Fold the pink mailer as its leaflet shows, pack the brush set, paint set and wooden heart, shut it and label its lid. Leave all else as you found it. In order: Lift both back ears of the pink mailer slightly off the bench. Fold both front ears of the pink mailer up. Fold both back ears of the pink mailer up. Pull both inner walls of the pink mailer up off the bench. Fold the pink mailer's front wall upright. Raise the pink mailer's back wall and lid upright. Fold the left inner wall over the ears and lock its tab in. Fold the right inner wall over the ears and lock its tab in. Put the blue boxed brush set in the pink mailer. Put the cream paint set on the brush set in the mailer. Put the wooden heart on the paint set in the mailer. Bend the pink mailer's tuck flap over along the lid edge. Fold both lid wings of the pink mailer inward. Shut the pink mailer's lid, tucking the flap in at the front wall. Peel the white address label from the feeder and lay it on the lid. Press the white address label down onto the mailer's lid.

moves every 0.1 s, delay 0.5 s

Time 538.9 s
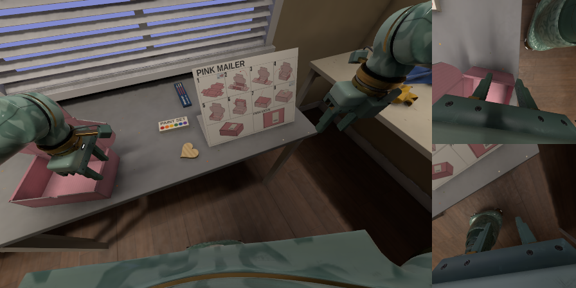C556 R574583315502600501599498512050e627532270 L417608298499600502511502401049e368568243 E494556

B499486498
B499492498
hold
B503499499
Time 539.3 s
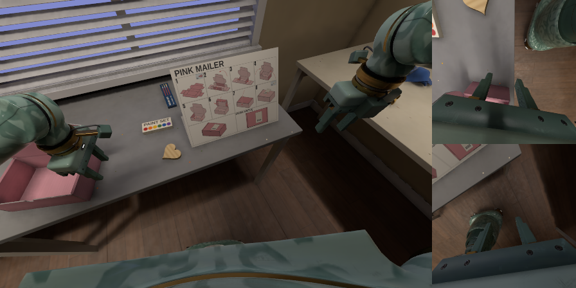C556 R574583315502600501599498512050e628532270 L417608298499600502511502401049e369568244 E494556

B507499498
B512498496
B516498495
B520497494
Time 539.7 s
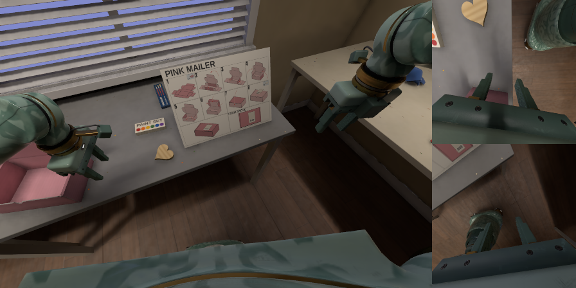C556 R574583315502600501599498512050e630532271 L417608298499600502511502401049e371568244 E494556

B523497493
B525496492
B527496491
B529495491
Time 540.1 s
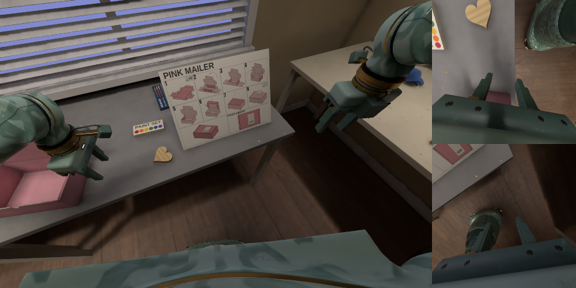C556 R574583315502600501599498512050e630532270 L417608298499600502511502401049e371568243 E494556

B530496491
B529496491
B528496491
B526496492
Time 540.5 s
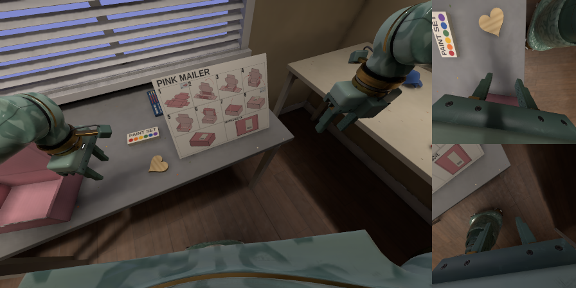C556 R574583315502600501599498512050e630532270 L417608298499600502511502401049e371568242 E494556

B524496492
B521497493
B518497494
B513498496
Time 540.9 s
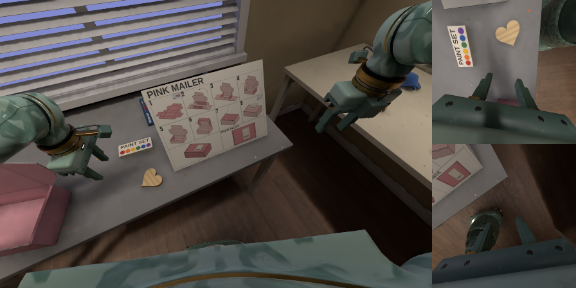C556 R574583315502600500599498512050e630532269 L417608298499600502511502401049e371568242 E494556

B509499497
hold
hold
hold
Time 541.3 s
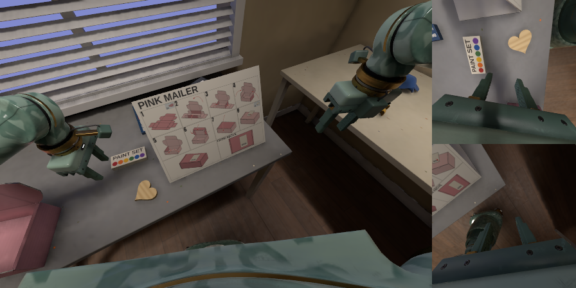C556 R574583315502600501599498512050e630532270 L417608298499600502511502401049e371568242 E494556

hold
hold
L507509522
L513516545500501500500
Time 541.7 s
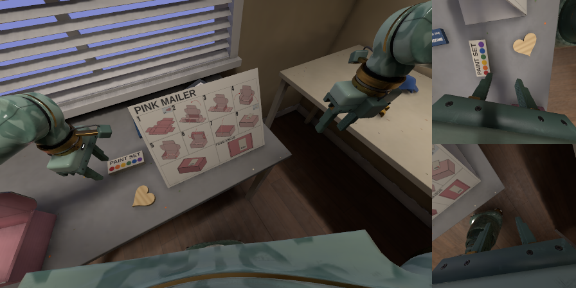C556 R574583315502600500599498512050e630532270 L417608298499600501511502401049e371568244 E494556

L510516559501507502500
L500509562503515505510e536520540
L489502562505524509500e536518535
L483497562507531511508
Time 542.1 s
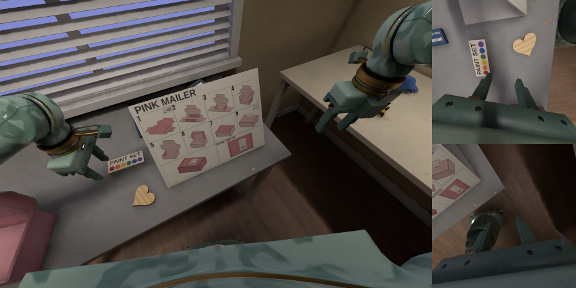C556 R574583315502600501599498512050e630532270 L417608299499600502511502401049e371568244 E494556

L479496562507535512500
L479496562507536513508
L482499563507536513500
L488505562508535513508
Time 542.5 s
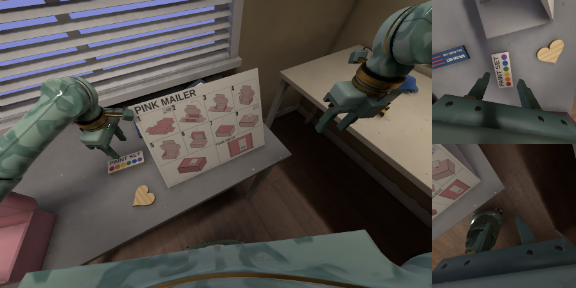C556 R574583315502600501599498512050e630532270 L419614323495600503496503400059e383576260 E494556

L497515556508534513500
L505523547507531511500
L506519530505521508500
L503509516504511504500
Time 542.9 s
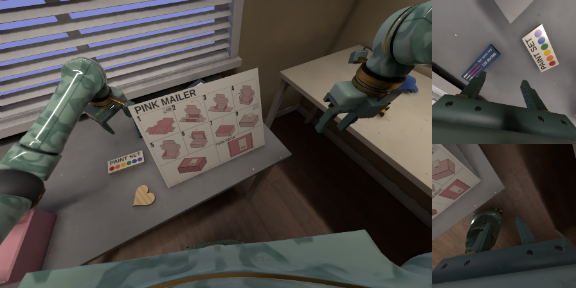C556 R574583315502600501599498512050e630532270 L411613349483597516449506414075e397580272 E494556

L501502506503505502500
hold
hold
hold
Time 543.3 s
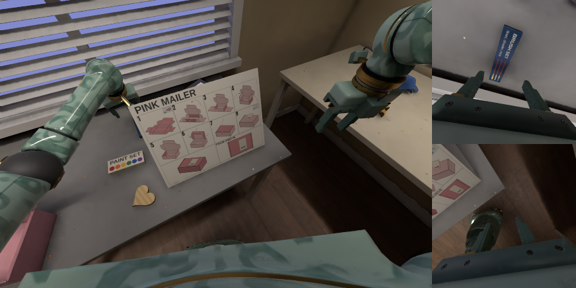C556 R574583315502600501599498512050e630532270 L410620370480593532416500446083e406576282 E494556

hold
hold
hold
hold
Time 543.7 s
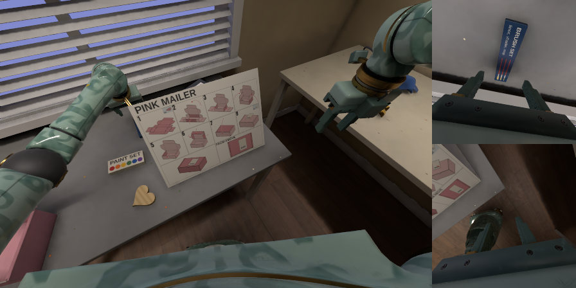C556 R574583315502600501599498512050e630532270 L411621373479591535412499452083e407576283 E494556

L498521502500499499489
L496542504
L497543503
L500530501
L501518499
L501511499
hold
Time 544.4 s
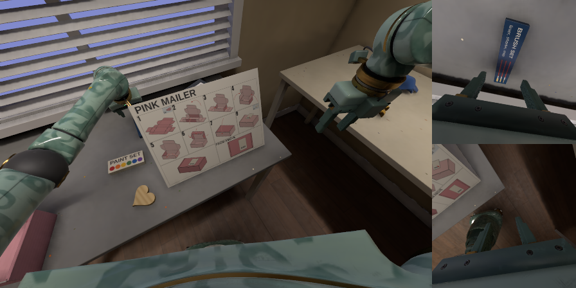C556 R574583315502600501599498512050e630532271 L410627374480591535413500451072e408576283 E494556

L500501500
hold
L499500499500500500468
hold
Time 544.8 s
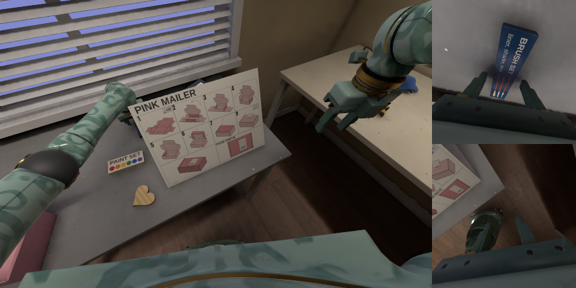C556 R574583315502600501599498512050e630532271 L410639374480591535413500451072e412578283 E494556

hold
L500500500
hold
L500500500500500500495
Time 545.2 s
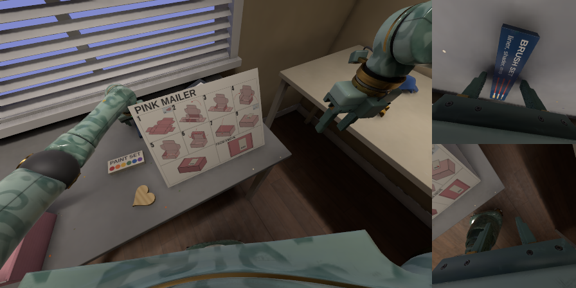C556 R574583315502600501599498512050e630532270 L410639374480591535413500451071e413579283 E494556

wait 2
L500484497
L500468494
L499461487
L499465481
L500479485
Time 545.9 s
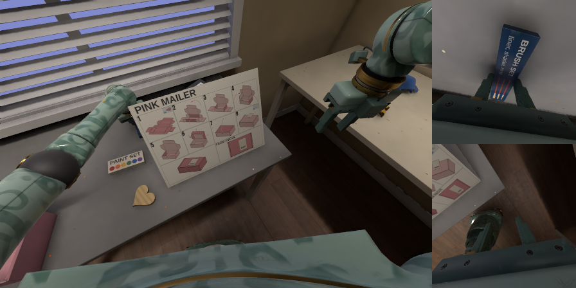C556 R574583315502600501599498512050e630532270 L410640374480591535413500451044e413579283 E494556

L500491494
hold
L500499500
B500500501
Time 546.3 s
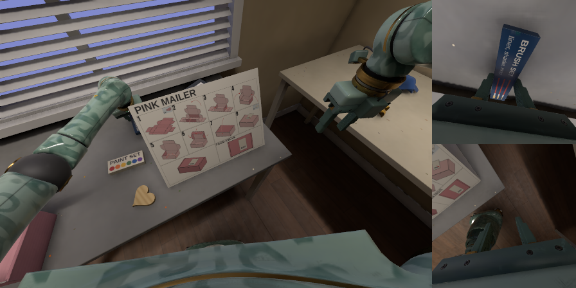C556 R574583315502600501599498512050e630532270 L410630371480591536413500451044e407579281 E494556

B500496508
B500490522
B499482538
B499475551
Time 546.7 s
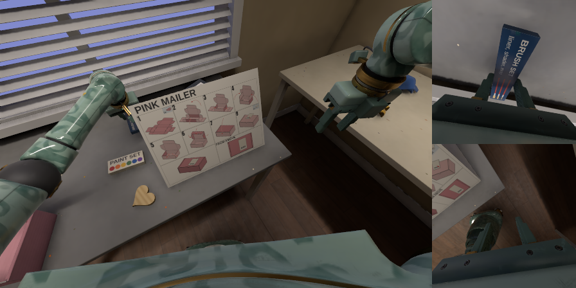C556 R574583315502600501599498512050e630532270 L410624368480591535413500451044e404579278 E494556

B500470562
B500467570
B500465574
B500465574
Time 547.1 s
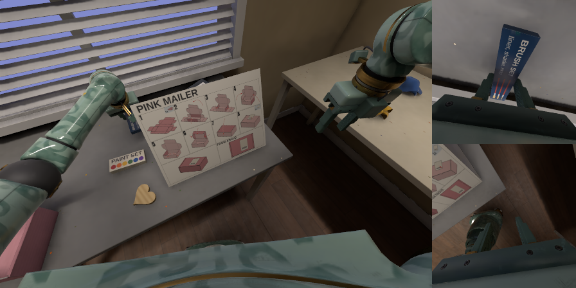C556 R574583315502600501599498512050e631532270 L410624368480591535413500451044e404579278 E494556

B500467569
B500471562
B500476551
B500482537
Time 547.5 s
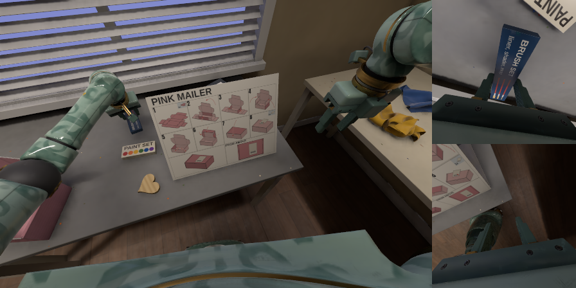C556 R574583315502600501599498512050e630532270 L410624368480591535413500451044e404579278 E494556

B500490521
L500499499500500501500
hold
hold
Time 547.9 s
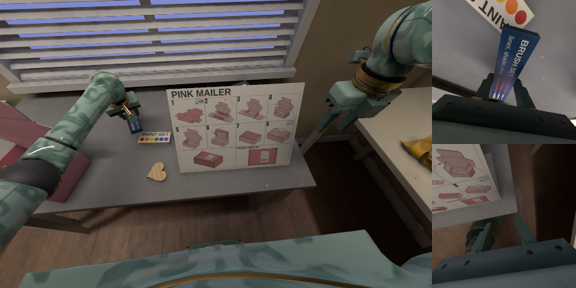C556 R574583315502600501599498512050e630532271 L410624368480591535413500451044e404579278 E494556

hold
hold
L508495476500492500500
L516491453500485500500
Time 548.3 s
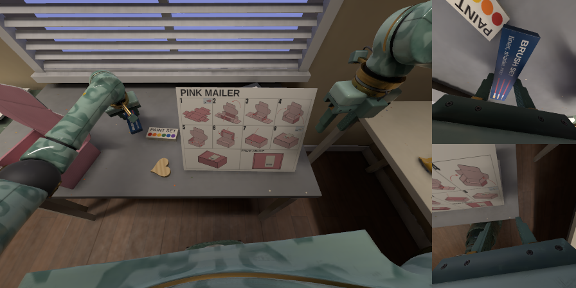C556 R574583315502600500599498512050e630532270 L410624368480591535413499451044e404579278 E494556

L519489441500481500500
L519489441499481500500
L520490441499481500500
L520489441499481500500e501515482
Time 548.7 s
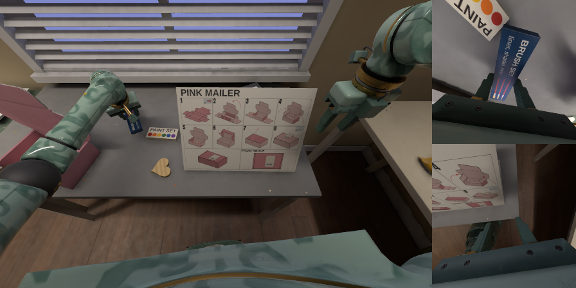C556 R574583315502600501599498512050e630532270 L410624368479591535413499451044e404579278 E494556

L519488442499481500500e483493492
L516488443499481500500e462462504
L499491443499480500500e450444504
L478493447498479500500e451443494
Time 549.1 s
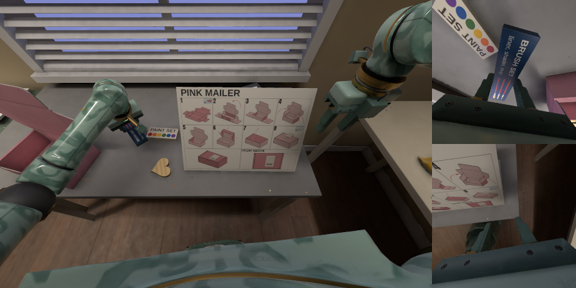C556 R574583315502600501599498512050e630532271 L417620346472591531427500432044e400588267 E494556

L458497461498479499500e457454480
L445499479498481499500e466470469
L438501491499488500500e472482462
L437501497500495500500
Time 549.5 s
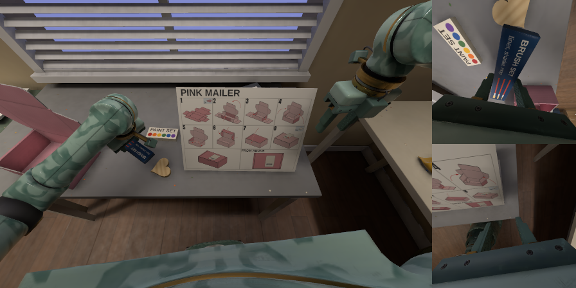C556 R574583315502600501599498512050e630532271 L426615323465591524447502415044e393585263 E494556

L438500501
L438499504
L439500509500500501500
L440500513
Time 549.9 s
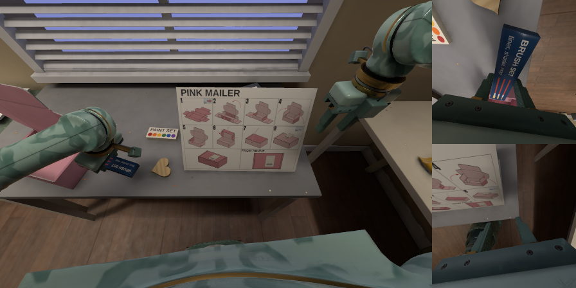C556 R574583315502600501599498512050e630532271 L411614307461591512473501404044e375567256 E494556

L441500516
L443500517
L445500517
L451499516
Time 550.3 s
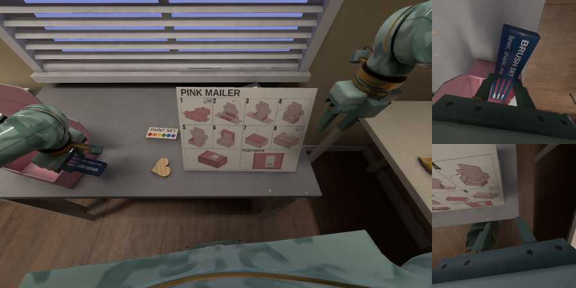C556 R574583315502600501599498512050e630532270 L385614307460591509477500403044e367560241 E494556

L467499511
L484499506
L496500502
hold
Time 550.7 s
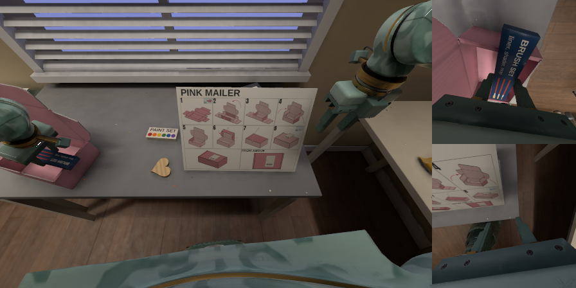C556 R574583315502600501599498512050e630532270 L360615313460591508477499403044e366557238 E494556

L501500500
hold
L501502501
L501518504
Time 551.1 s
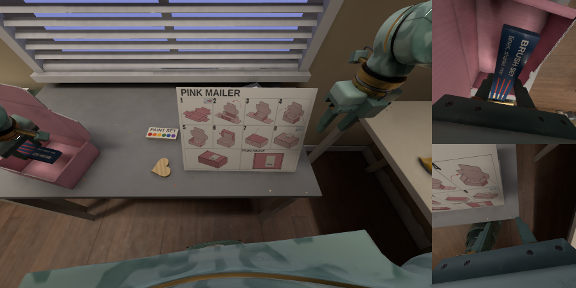C556 R574583315502600501599498512050e630532270 L345615317460591509477499403044e367558240 E494556

L502535507
L502545507
L501544505501501500500
L501535502
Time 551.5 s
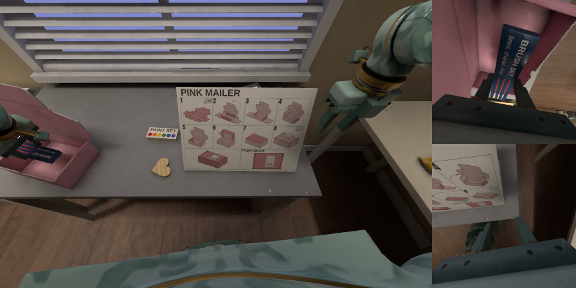C556 R574583315502600501599498512050e630532270 L345615318460591509477499403044e367558241 E494556

L501524500
L501514500
L500508500
L500503499
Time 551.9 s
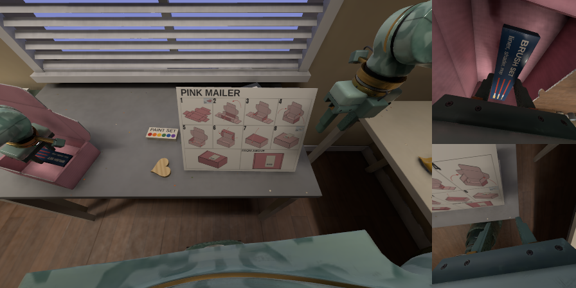C556 R574583315502600501599498512050e630532270 L346629320460591509477499403044e370564244 E494556

L500501499500500500518
hold
L500501500
hold
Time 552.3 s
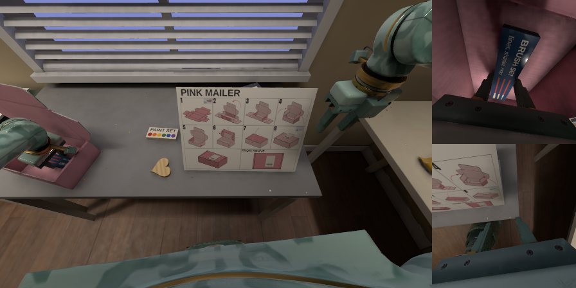C556 R574583315502600501599498512050e630532270 L346639321460591510476500403044e372569246 E494556

hold
hold
L500474500
L503449499
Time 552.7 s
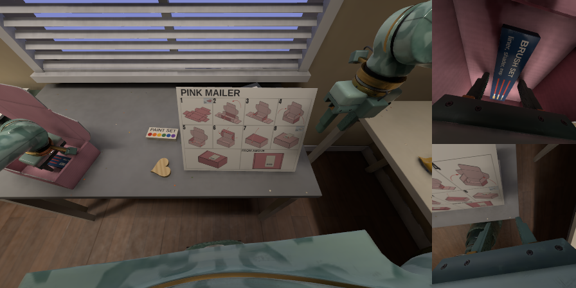C556 R574583315502600501599498512050e630532270 L346639321460591509476500403062e373570246 E494556

L514440493499499497500
L529451488499497494500
L545468483498496492500
L556486479498497491500
L562496476498497491500
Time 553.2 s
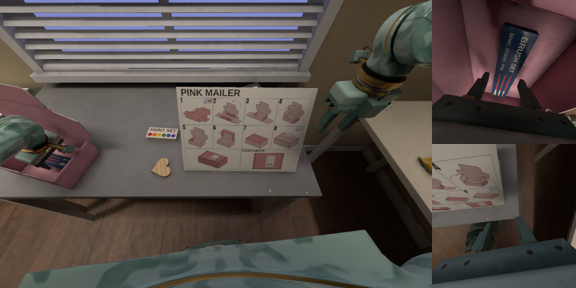C556 R574583315502600501599498512050e630532270 L346633321460591510476500403062e372568245 E494556

L563499476498496491500
L563500476498496490500
L563500476498497490503
L564500476497497490500
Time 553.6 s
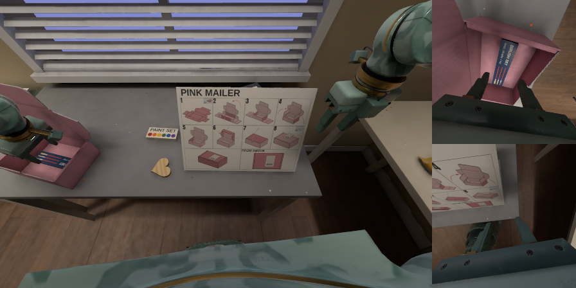C556 R574583315502600501599498512050e630532270 L360616316467594508480501402062e367559241 E494556

L564501481497496491508
L563503496498496491500
L558504514498497491514
L545506535498497491500
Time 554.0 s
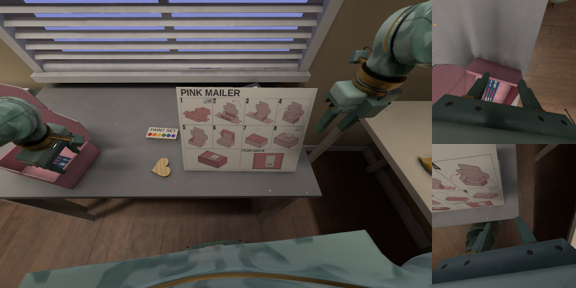C556 R574583315502600501599498512050e630532270 L386615306479598505485502401062e366558238 E494556

L532507550499498493505e532524544
L523508558500499496500e537520544
L520508560500500498506e540514544
L519508561e544509544
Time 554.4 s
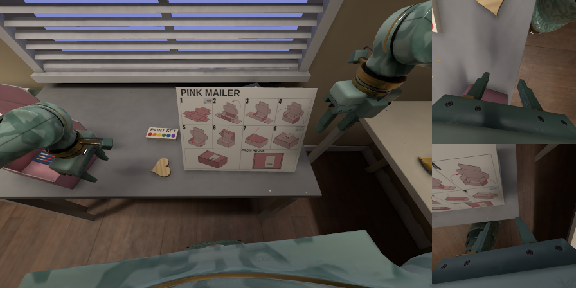C556 R574583315502600501599498512050e630532271 L411616302491600502490501401064e369562244 E494556

L519508560501500500505e547505542
L518507557e548500539
L515506551
L510504534
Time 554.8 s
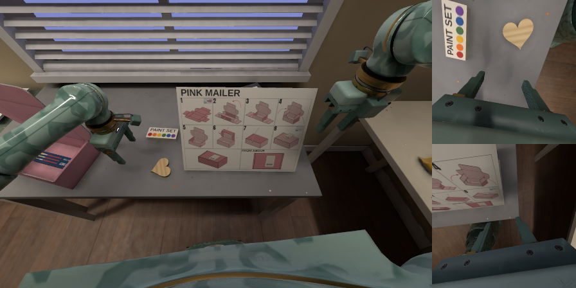C556 R574583315502600501599498512050e630532270 L425619323499600500493500400087e381572262 E494556

L505502518
hold
L499500502
hold
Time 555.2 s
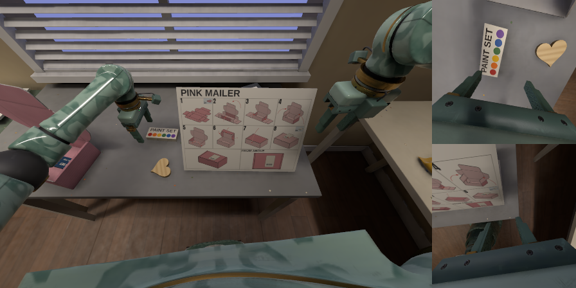C556 R574583315502600501599498512050e630532270 L432623347500600499493499400092e401573280 E494556

hold
L512520499500500500489
L523538499
L520540499
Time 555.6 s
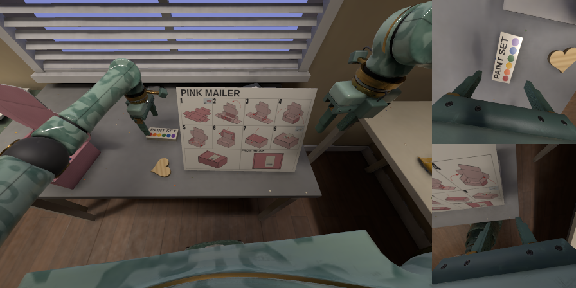C556 R574583315502600501599498512050e630532271 L434623355499600500493500400092e410571287 E494556

L508529500
L500519499
L499511499500499500468
L500505500
hold
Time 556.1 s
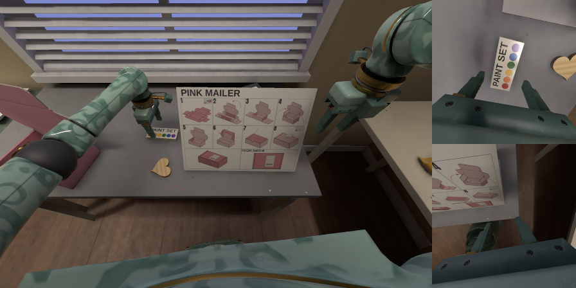C556 R574583315502600501599498512050e630532271 L439631355499600500492500400081e415574287 E494556

hold
L501502499500500500494
hold
hold
